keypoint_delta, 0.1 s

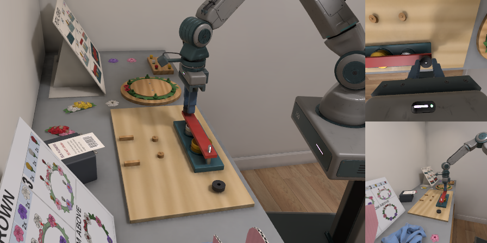R 54 499 955, 0 100 1, -28 -1 96, 31. Camera 586, 3 50 86, 100 -7 0

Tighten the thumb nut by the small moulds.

R500502500481500506518500494
